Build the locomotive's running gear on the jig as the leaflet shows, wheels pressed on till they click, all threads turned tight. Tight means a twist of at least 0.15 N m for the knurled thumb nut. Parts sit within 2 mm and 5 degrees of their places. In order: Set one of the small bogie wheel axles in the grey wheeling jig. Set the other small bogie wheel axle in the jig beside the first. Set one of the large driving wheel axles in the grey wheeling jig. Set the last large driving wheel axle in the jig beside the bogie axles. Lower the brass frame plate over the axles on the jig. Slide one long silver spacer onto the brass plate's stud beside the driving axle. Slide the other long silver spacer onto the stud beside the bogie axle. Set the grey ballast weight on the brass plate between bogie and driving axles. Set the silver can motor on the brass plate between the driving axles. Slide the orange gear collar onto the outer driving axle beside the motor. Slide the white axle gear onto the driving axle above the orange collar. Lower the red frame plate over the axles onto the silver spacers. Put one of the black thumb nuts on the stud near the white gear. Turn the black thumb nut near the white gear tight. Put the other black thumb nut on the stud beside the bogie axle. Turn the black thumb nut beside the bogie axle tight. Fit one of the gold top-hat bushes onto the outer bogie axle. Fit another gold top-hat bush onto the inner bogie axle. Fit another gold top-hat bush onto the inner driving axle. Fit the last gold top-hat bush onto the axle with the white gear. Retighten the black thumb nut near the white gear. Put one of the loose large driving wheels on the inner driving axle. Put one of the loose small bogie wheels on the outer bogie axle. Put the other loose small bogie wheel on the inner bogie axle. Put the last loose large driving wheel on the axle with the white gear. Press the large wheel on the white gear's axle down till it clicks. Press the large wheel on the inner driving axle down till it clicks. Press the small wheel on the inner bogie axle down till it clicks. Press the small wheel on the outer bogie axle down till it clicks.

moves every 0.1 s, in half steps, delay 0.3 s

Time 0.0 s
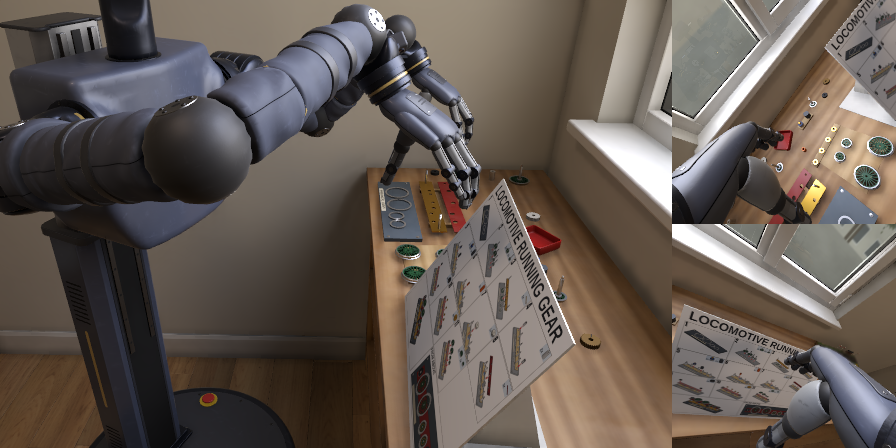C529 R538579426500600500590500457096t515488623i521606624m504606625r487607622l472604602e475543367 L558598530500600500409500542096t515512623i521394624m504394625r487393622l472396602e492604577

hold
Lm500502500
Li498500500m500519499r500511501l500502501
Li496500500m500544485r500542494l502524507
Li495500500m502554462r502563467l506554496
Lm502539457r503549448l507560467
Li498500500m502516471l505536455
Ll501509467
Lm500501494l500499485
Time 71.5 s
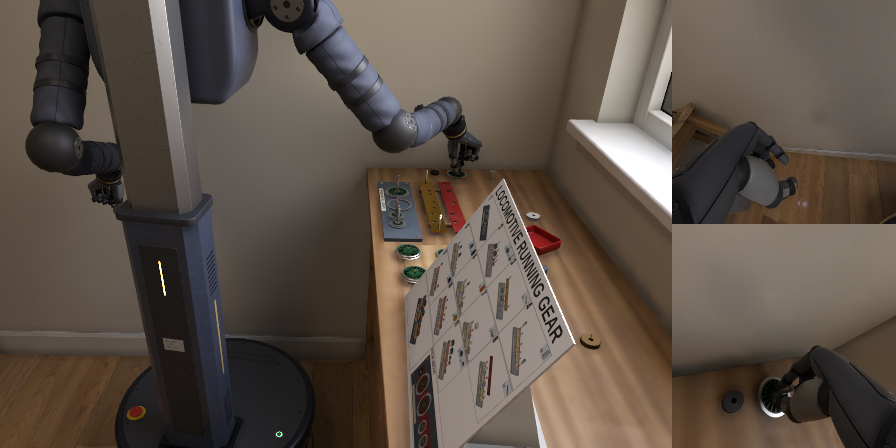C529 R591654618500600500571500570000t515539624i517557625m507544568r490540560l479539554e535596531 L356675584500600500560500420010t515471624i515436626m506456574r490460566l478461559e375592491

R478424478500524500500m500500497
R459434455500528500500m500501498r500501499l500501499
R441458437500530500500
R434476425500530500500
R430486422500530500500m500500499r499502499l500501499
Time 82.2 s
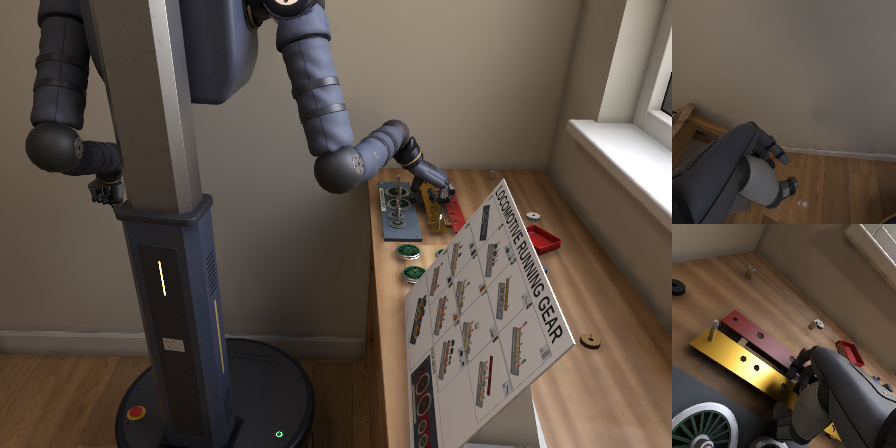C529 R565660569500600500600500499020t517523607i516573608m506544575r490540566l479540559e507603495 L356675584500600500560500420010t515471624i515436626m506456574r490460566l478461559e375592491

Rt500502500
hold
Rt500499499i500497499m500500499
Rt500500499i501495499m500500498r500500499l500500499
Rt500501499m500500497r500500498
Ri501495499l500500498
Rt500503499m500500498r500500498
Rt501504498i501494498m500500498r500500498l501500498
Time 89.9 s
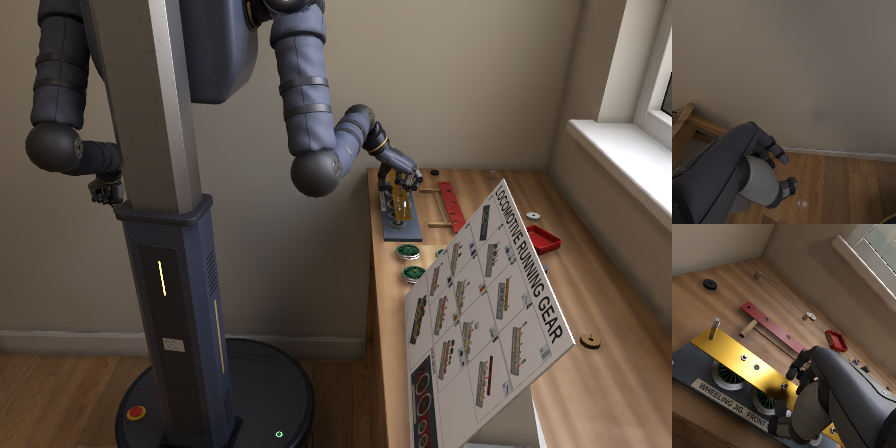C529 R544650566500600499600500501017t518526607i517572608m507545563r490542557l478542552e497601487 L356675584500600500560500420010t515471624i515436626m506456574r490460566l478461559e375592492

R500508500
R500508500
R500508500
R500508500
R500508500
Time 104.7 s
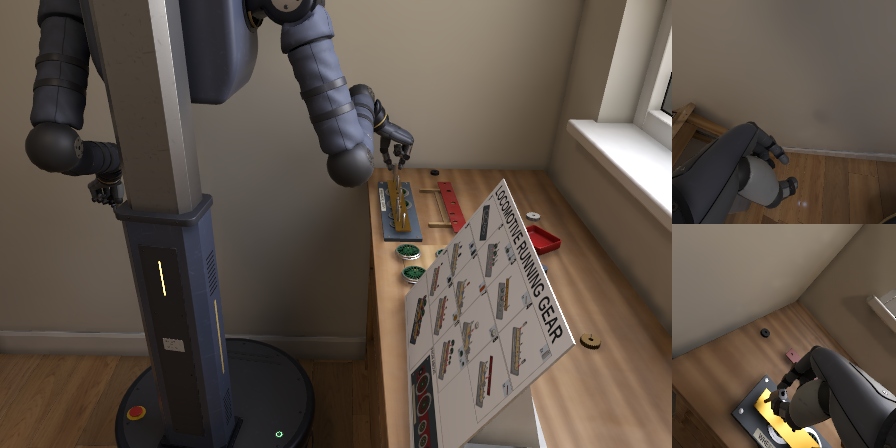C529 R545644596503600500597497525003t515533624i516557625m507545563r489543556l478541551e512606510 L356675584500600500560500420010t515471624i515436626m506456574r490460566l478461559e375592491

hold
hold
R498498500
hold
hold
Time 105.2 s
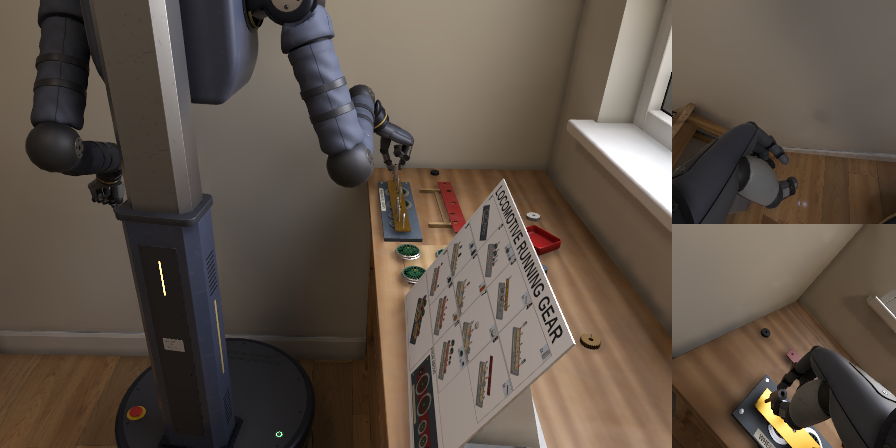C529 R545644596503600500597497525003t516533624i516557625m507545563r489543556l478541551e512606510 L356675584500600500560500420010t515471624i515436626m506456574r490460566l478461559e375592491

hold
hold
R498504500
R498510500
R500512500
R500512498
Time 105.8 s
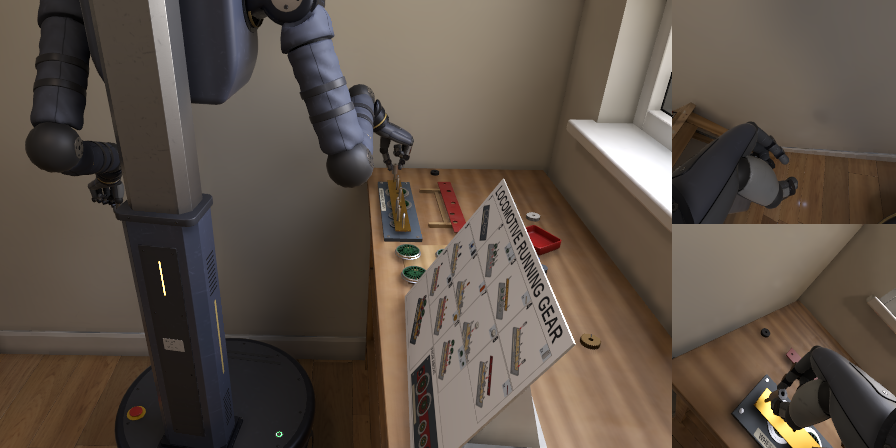C529 R545644596503600500597497525003t516533624i516557625m507545563r489543556l478541551e512606510 L356675584500600500560500420010t515471624i515436626m506456574r490460566l478461559e375592491

R500510500
R500510500
R500510500
R500510500
R500510500
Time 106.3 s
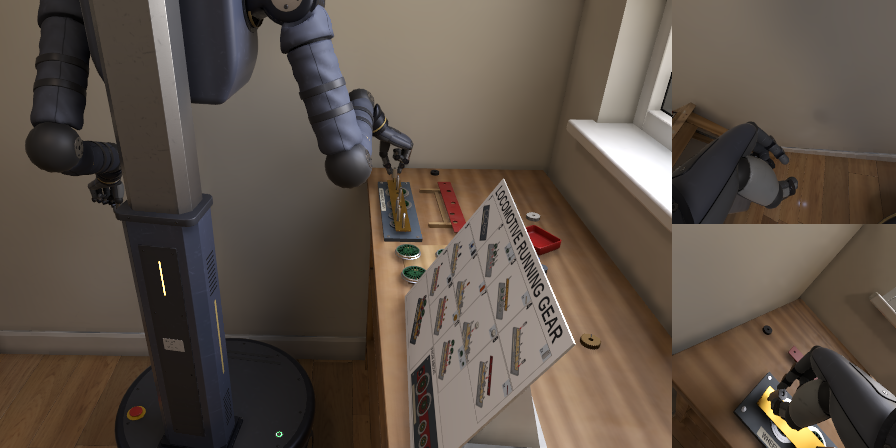C529 R544647596503600500597497525003t516533624i516557625m507545563r489543556l478541551e511607509 L356675584500600500560500420010t515471624i515436626m506456574r490460566l478461559e375592491

R500510500
R500508500
R500506500
Rt501514495
hold
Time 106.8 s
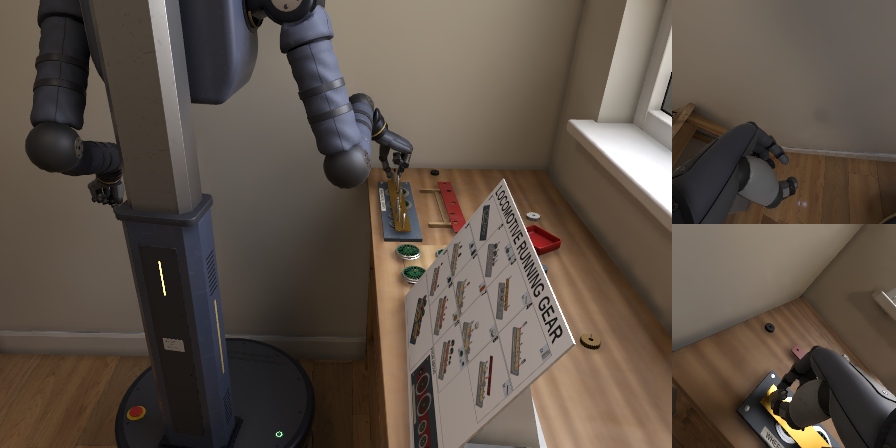C529 R544650596503600500597497525003t516533624i516557625m507545563r489543556l478541551e511607509 L356675584500600500560500420010t515471624i515436626m506456574r490460566l478461559e375592491

hold
Rt501510497i502490497
Rt500503499i500497499
Rt500499500i500501500
Rt501498500i500502500
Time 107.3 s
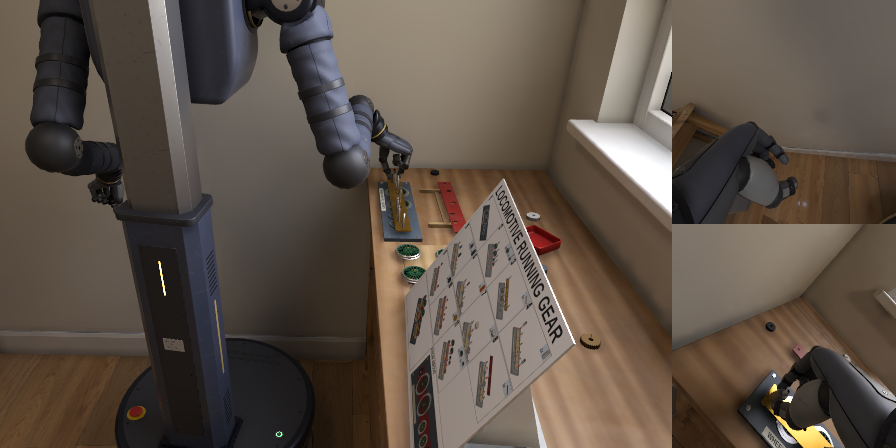C529 R544650596503600500597497525003t515533624i516557625m507545563r489543556l478541551e510607509 L356675584500600500560500420010t515471624i515436626m506456574r490460566l478461559e375592491

Rt501497500i500503500
Rt500496500i499505500m500500501
Rt500494500i499508499m500501504r500498504l500499501
Rt500497501m500500505r500499504l501498505
Ri500504500m499498507r500499507l501499504
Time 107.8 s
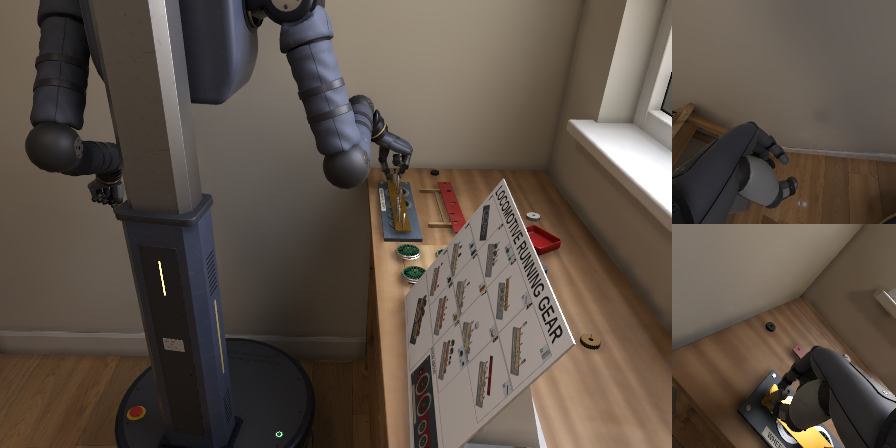C529 R544650596503600500597497525007t516530624i516560626m507545563r489543556l478541551e510607509 L356675584500600500560500420010t515471624i515436626m506456574r490460566l478461559e375592491

Rm499499505r500499505l501499506
Rm500500502r500499505
Rm500500502r500500502l500500503
Rm500500502r500500501l500500502
Rm500500502
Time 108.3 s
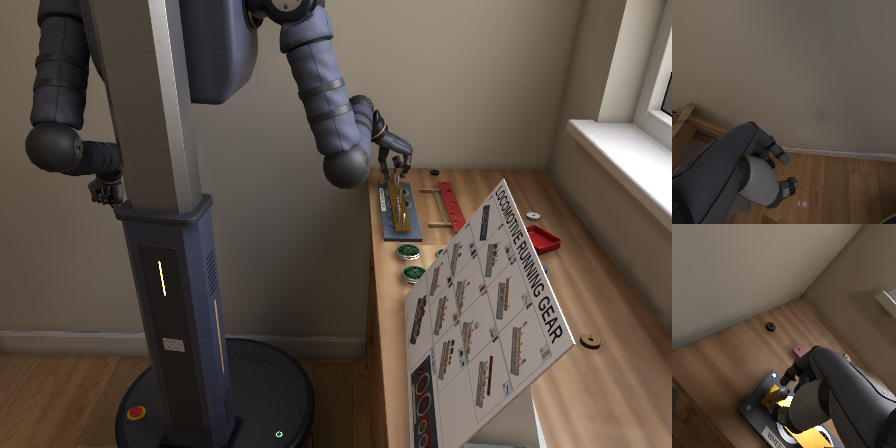C529 R544650596503600500597497525015t515526625i515568625m506544571r490541563l479539556e510607509 L356675584500600500560500420010t515471624i515436626m506456574r490460566l478461559e375592491

Rm500500502
R500496500t500499500i500501500
R500486500
R500472500
R500452500
R507440496e520492503
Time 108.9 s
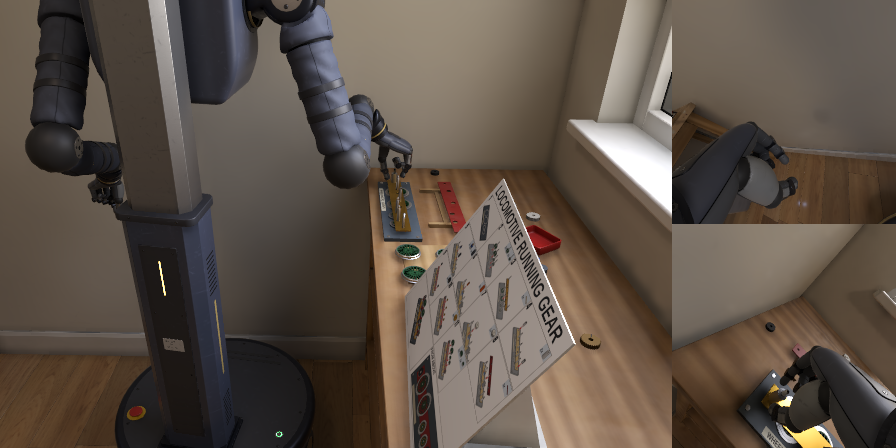C529 R544650596503600500597497525016t515525625i515569625m506543574r490540566l478539560e510607509 L356675584500600500560500420010t515471624i515436626m506456574r490460566l478461559e375592491

R535446482e533484489
R567460469
R586480459500500502500
R593496456
R595504455
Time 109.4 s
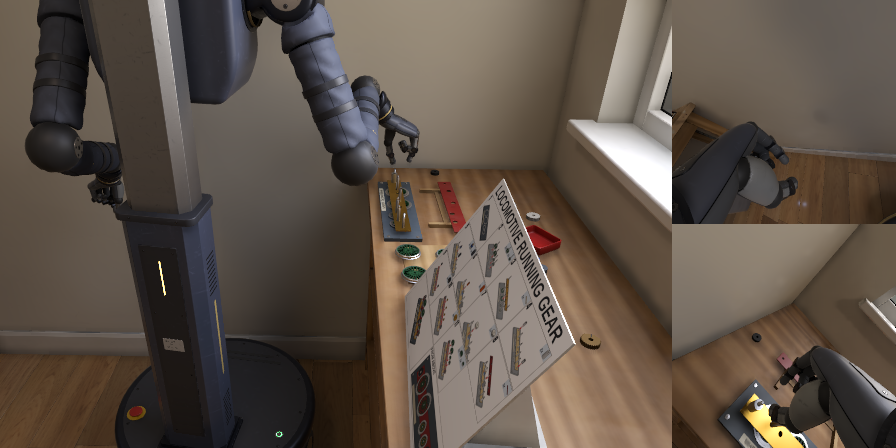C529 R550637594503600500597497525017t515525625i515570625m506544574r490540566l478539560e515605509 L356675584500600500560500420010t515471624i515436626m506456574r490460566l478461559e375592491

R595504455500500500500e531468466
R595504455e532468471
R595504455502500500500e528470476
R596504453
R596504453500500500500
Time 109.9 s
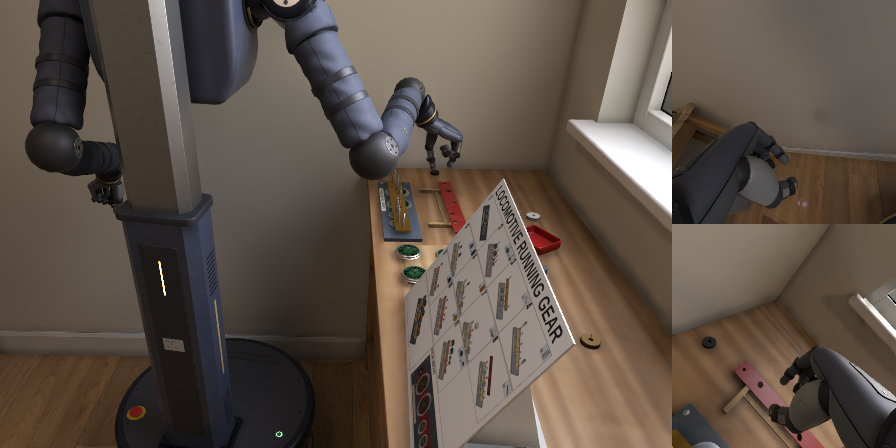C529 R575636582502600500597498525017t515525625i515570625m506544574r490540566l478539560e523598500 L356675584500600500560500420010t515471624i515436626m506456574r490460566l478461559e375592491

R595508455
R593512456500500500500
R588520457
R576530465500500500500
R546536478
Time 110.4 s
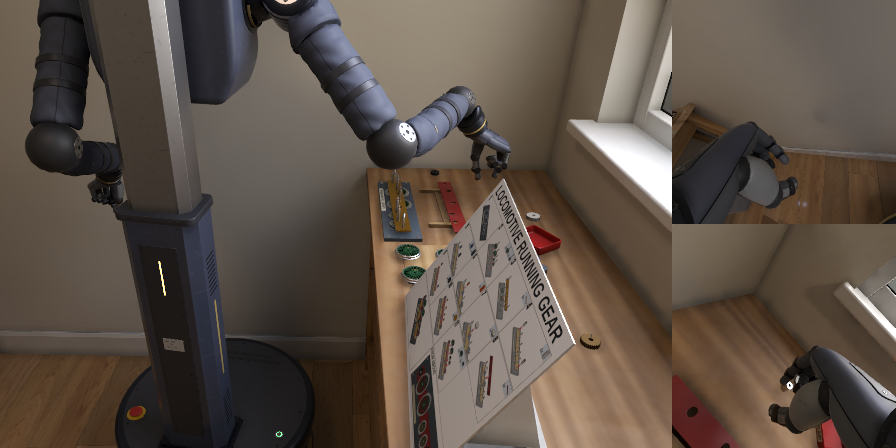C529 R601638569501600500597499525017t515525625i515570625m506544574r490540566l478539560e531590495 L356675584500600500560500420010t515471624i515436626m506456574r490460566l478461559e375592491

R516534492
R500520498
hold
hold
hold
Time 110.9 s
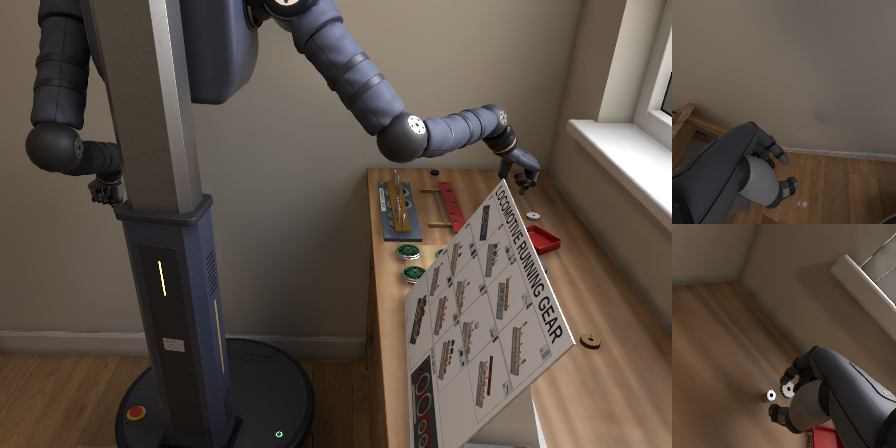C529 R615646563500600500597500526017t515525625i515570625m506544574r490540566l478539560e536588498 L356675584500600500560500420010t515471624i515436626m506456574r490460566l478461559e375592491

R502508500
R506516501
R506528501
R504536501e503504513
R502534500
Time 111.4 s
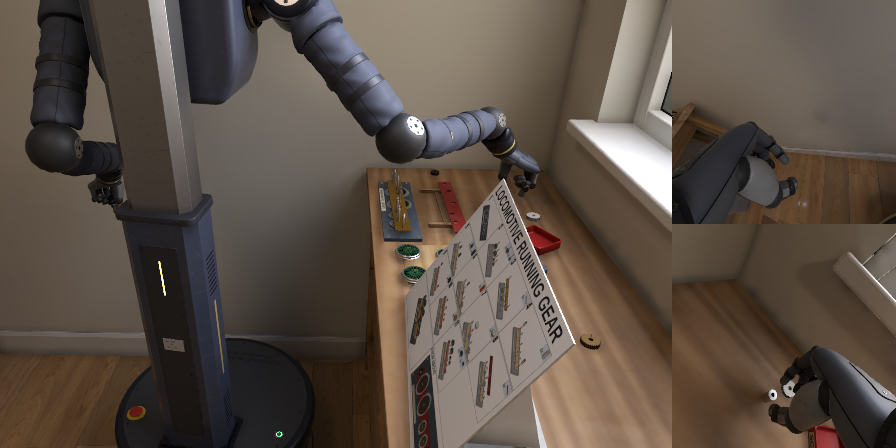C529 R615648563500600500597500525017t515525625i515570625m506544574r490540566l478539560e535588498 L356675584500600500560500420010t515471624i515436626m506456574r490460566l478461559e375592491

R500522500500500500500
R498510500
hold
R500500500
hold
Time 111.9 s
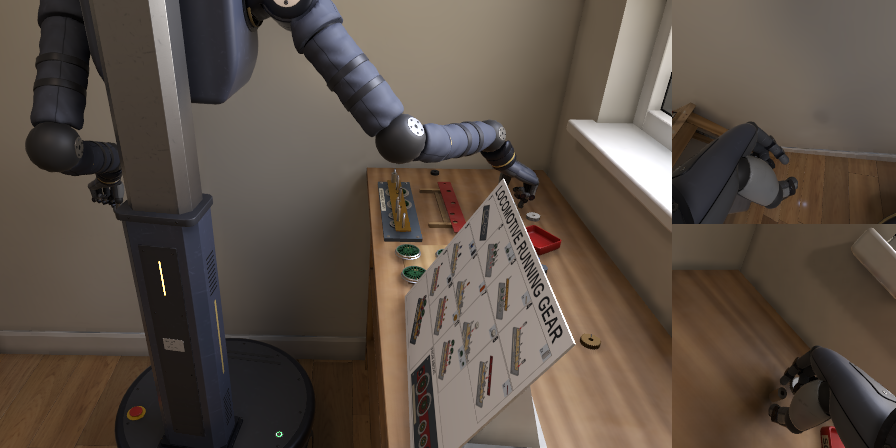C529 R616655563500600500597500526017t515525625i515570625m506544574r490540566l478539560e535589501 L356675584500600500560500420010t515471624i515436626m506456574r490460566l478461559e375592492

Rt500506500i500496500
Rt500507500i500495500
Rt500507500i500495500
Rt500506500i500495500
Rt500506500i500495500
Rt499506500i500494500
Rt500503499i500497499
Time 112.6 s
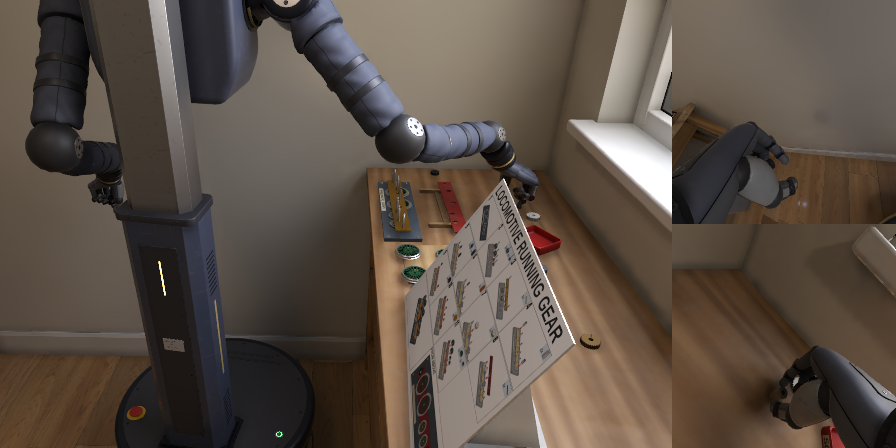C529 R616655563500600500597500525008t515531625i515565626m506544574r490540566l478539560e535590502 L356675584500600500560500420010t515471624i515436626m506456574r490460566l478461559e375592492

Rt501508497i501492497m500500499r500500499l501500499
Rt502513494i502487495m500500497r500500497l501500497
Rt502515494i502486495
Rt502515495m500500497r500500497l501500497
Rm500500497r500500497
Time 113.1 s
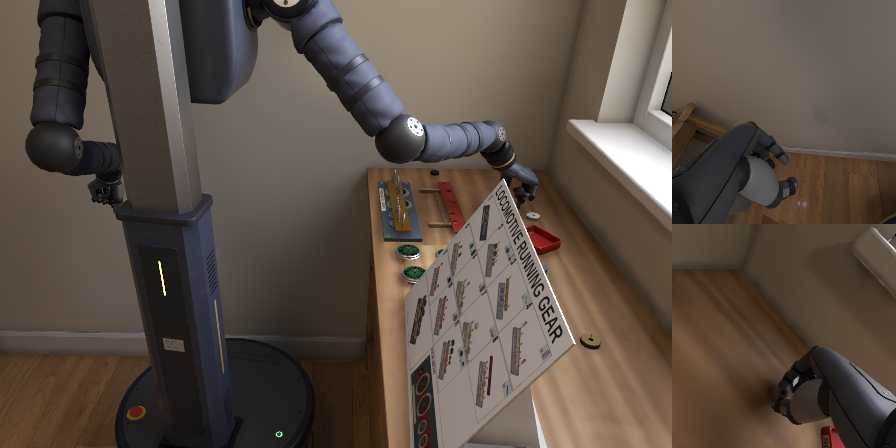C529 R616655563500600500597500525002t515535625i515561625m506544574r490540565l479539559e535590502 L356675584500600500560500420010t515471624i515436626m506456574r490460566l478461559e375592492

Rm500500497l501500498
Rm500500497r500501497l500500498
hold
Rm500500497r500501497l500500498
R500494500
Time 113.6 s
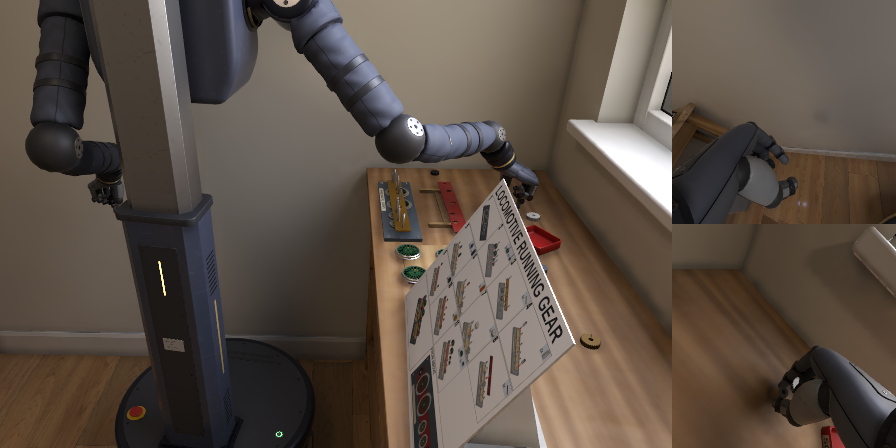C529 R616655563500600500597500525001t515536624i516561625m507544569r490540561l479539555e535590502 L356675584500600500560500420010t515471624i515436626m506456574r490460566l478461559e375592492

R500484500m500500497r500501498l500501498
R500474500
R496462499500502500500
R485438494500508500500m500501498r500501499l500501499
R468424488498514500500
R440438475498518500500
